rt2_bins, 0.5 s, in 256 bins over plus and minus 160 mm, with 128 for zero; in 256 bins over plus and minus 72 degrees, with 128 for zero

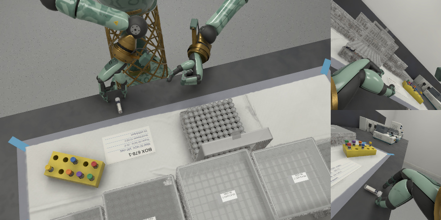R 482 -121 13, 45 -1 -89, 0 -100 1, 16, tips 13 19 104, 13 59 106, 6 36 61. L 510 37 57, 26 -97 0, -97 -26 0, 0, tips 13 -26 103, 19 -38 45, 5 -36 42. Camera 891 -72 705, -43 10 -90, 26 97 -2

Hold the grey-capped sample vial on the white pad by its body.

0 128 128 136 128 128 128 204 128 128 128 128 128 128 128 128 128 128 128 128 128 128 128 253 128 128 128 128 128 128 128 128 128
